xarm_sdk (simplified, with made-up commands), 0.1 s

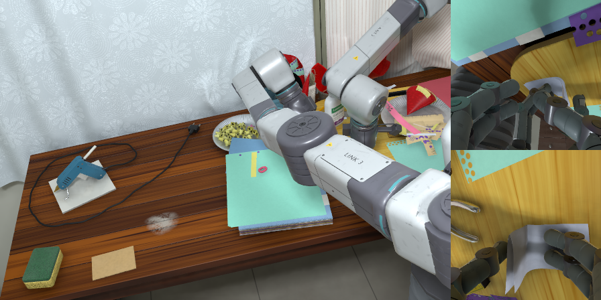R 436 -213 54, 16 -28 -95, -45 83 -32, 33, tips 0 -24 145, 12 26 146, -12 26 146. L 499 -152 99, -59 5 -81, 10 -99 -13, 13, tips 0 16 146, 12 -15 146, -12 -15 146. Camera 24 723 917, 53 -58 -62, -80 -58 -14
right.set_servo_cartesian([435.6, -213.1, 53.5, -161.2, 0.2, -151.4])
right.set_gripper_position(224)
right.move_thumb(0.0, -24.3, 145.4)
right.move_index(11.5, 26.0, 145.6)
right.move_middle(-11.5, 26.1, 145.7)
left.set_servo_cartesian([499.4, -151.6, 98.6, -170.9, 35.1, 11.2])
left.set_gripper_position(90)
left.move_thumb(0.0, 16.0, 145.5)
left.move_index(11.5, -14.5, 146.2)
left.move_middle(-11.5, -14.5, 146.2)

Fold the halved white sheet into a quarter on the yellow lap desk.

right.set_servo_cartesian([436.8, -215.8, 49.6, -168.3, 0.0, -151.5])
right.set_gripper_position(210)
right.move_thumb(0.0, -23.3, 145.4)
right.move_index(11.5, 28.0, 146.7)
right.move_middle(-11.5, 27.1, 146.7)
left.set_servo_cartesian([499.6, -151.7, 98.6, -170.9, 35.1, 11.2])
left.set_gripper_position(95)
left.move_thumb(0.0, 16.5, 145.4)
left.move_index(11.5, -14.9, 146.4)
left.move_middle(-11.5, -14.9, 146.4)
